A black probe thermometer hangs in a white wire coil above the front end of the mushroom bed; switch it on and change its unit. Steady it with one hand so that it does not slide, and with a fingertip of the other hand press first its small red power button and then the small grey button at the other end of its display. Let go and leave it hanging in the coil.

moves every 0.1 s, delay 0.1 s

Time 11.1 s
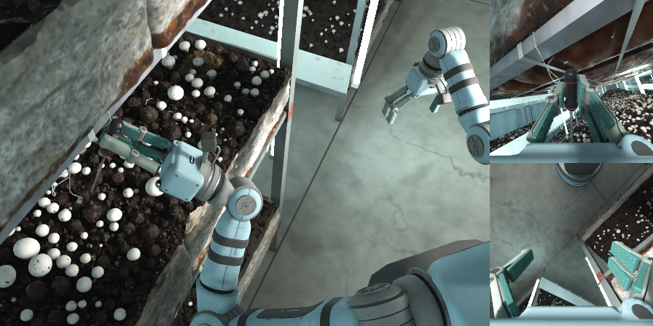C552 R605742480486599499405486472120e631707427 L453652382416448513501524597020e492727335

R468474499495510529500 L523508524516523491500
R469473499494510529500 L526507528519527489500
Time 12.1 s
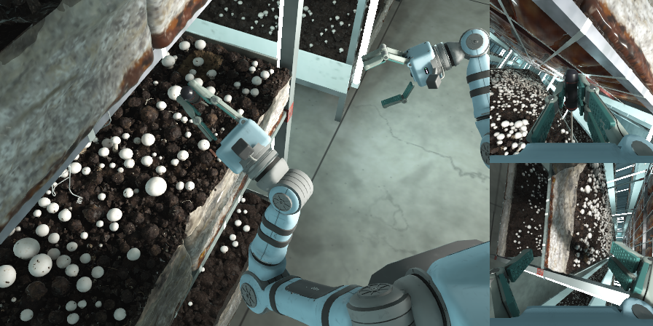C552 R575712475410544494456412517120e640715427 L481658411430459558570445546020e514738361

R482465490484503526500 L537500527517531479500
R484465490483502526500 L538500526516531477500
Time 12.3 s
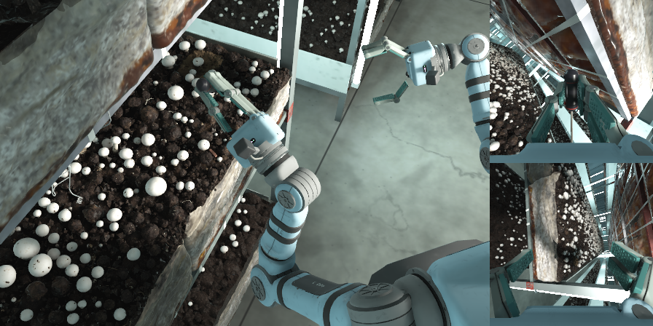C552 R571705473404527493473408528120e640717425 L489658417437460567569431523020e519739364

R485464489482501526500 L539500526516532476500
R488465489481500525500 L539499525514531476500
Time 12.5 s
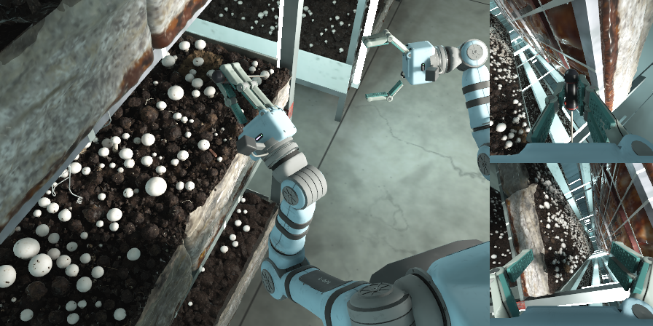C552 R568698471401509493489409540120e640720424 L496658422446460574559419500020e524739368

R489465489481499525500 L540500525513532474500
R491465490481498525500 L541500524511531473500
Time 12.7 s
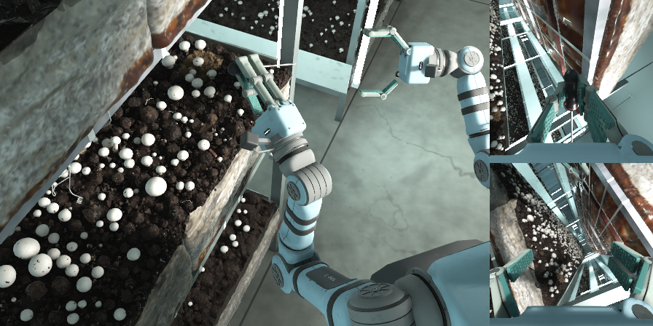C552 R565691469401491493504414551120e638724422 L504657427456460580543412480020e529740371

R493466491481497524500 L541500523510531474500
R494467491480496523500 L541500522508531473500
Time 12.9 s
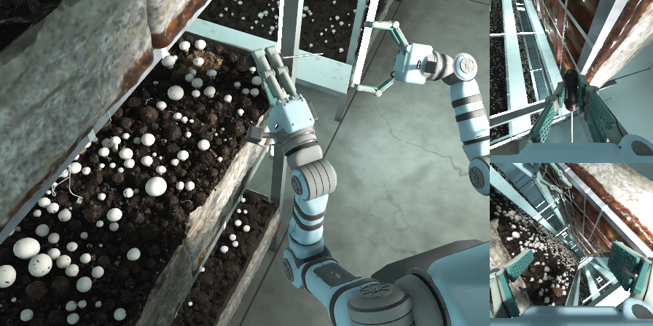C552 R563683467404474495517424563120e636726420 L512657432466460585519408465020e535739374

R494467491480496523500 L541500521507531472500
R495468491480495523500 L540500521505530471500
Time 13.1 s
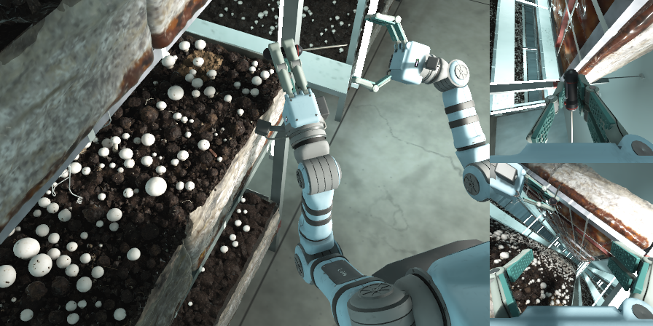C552 R562676465409458497526437573120e632729417 L521657437477460589494410458020e541739376

R497470492480494523500 L539500520504530472500
R498474493482494520500 L535500518502527474500
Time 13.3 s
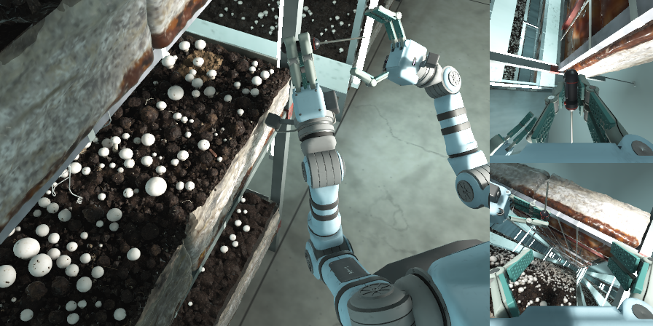C552 R561670464416445501532453582120e628731414 L529657441487460590468415457020e546738377

R498479494486495516500 L529500514501522479500
R499484495489496513500 L522501511500517483500
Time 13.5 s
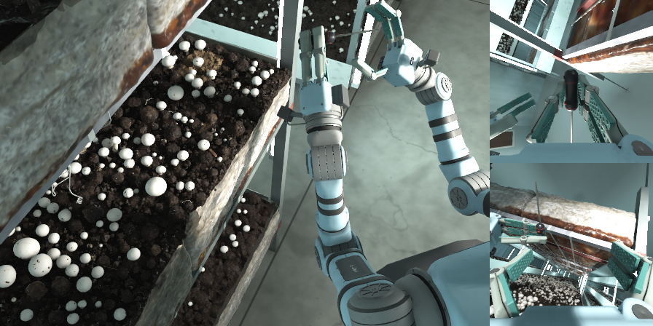C552 R561664462425434506534469589120e624732411 L536657445496459591445425464020e550738378

R499489497492497509500 L515501508500513488500
R500494498496498505500 L508501505500508493500
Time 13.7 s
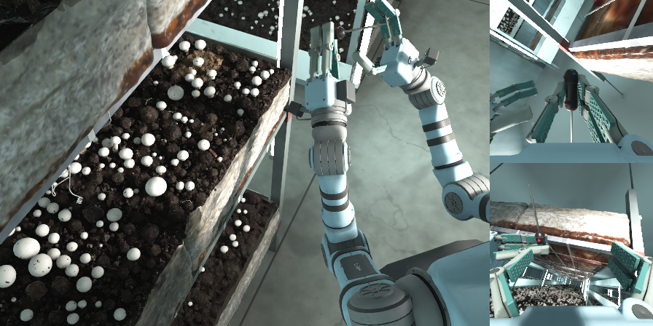C552 R560661461431428509534479592120e621732408 L541657448502458591432433471020e553737379

L503501502
hold
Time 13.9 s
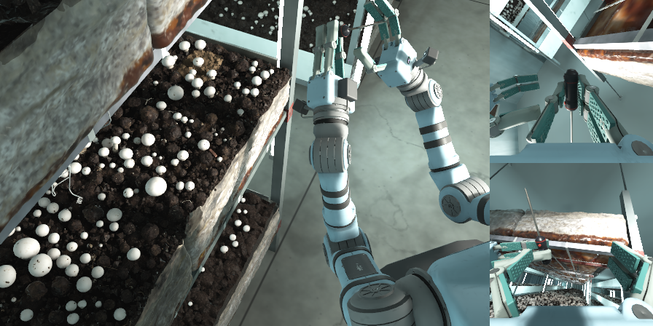C552 R560659461434426511533484593120e619732407 L543657449506458590427437475020e554737379

hold
R498497500
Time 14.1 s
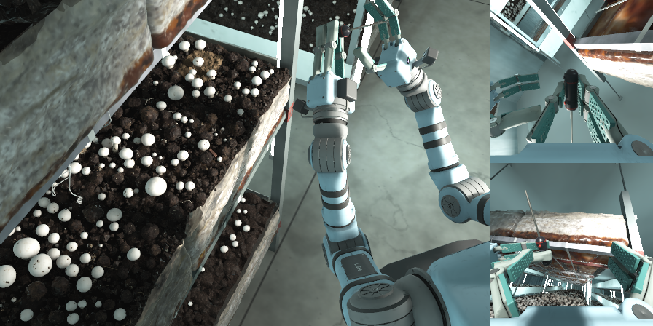C552 R560659461434426511533484593120e619733407 L543657449506458591426437476020e553737379

R496495500500501500500
R492490501
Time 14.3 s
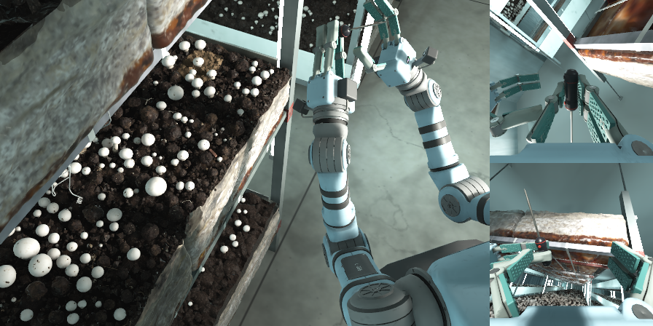C552 R560659461434426511533484593120e619732407 L543657449506458591426437476020e553737379

R489487501
R489487502
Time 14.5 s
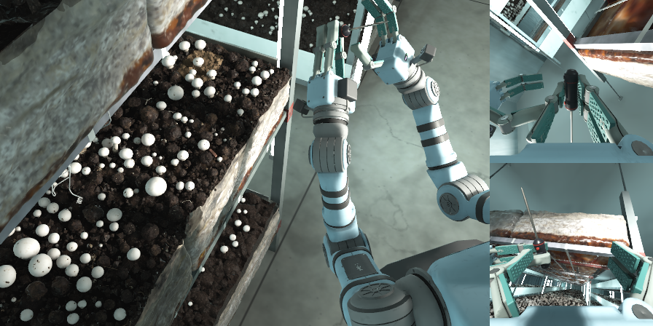C552 R558656461434425511533484593120e618731408 L543657449506458591426437476020e553737379

R491490501
R493492501
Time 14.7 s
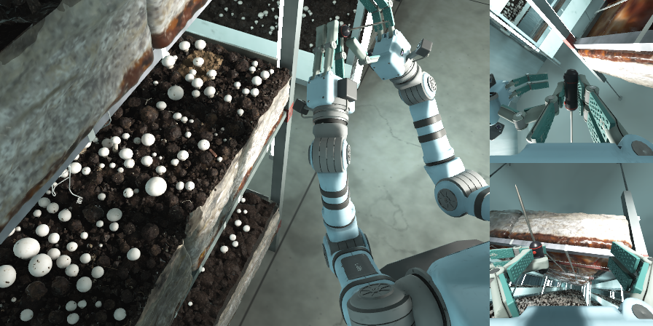C552 R556654462434425511533484593120e616728409 L543657449506458591426437476020e554737379

R494492501
R496495501
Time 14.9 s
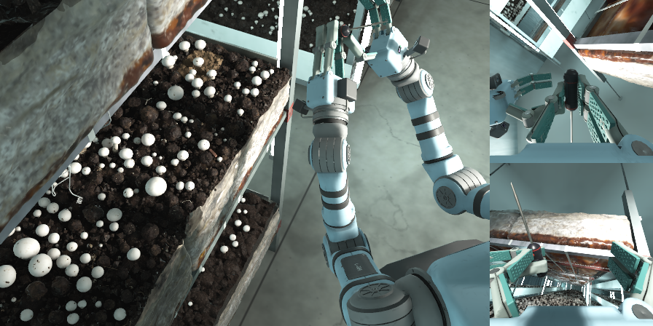C552 R554652462434425511533484593120e615727409 L543657449506458591426437475020e553737379

hold
hold
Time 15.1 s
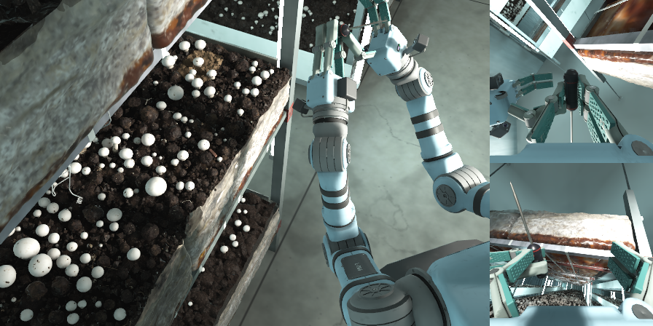C552 R554652462434426510533484593120e615726410 L543657449506458591426437475020e553737379

hold
R506507499
R513514498
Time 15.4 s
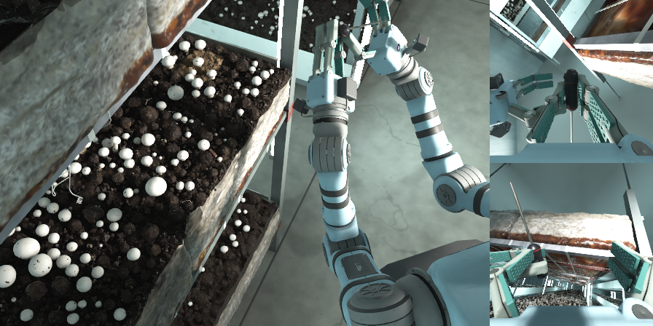C552 R554652462434426510532484593120e615725410 L543657449506458591426437475020e553737379

R517519497
R517520498
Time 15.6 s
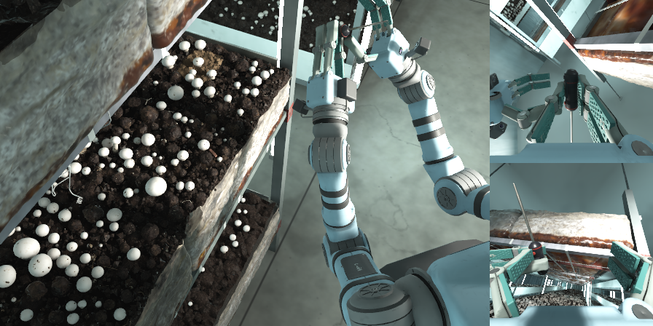C552 R556655462434426511533484593120e616728409 L543657449506458591426437476020e553737379

R510520501
R500518505
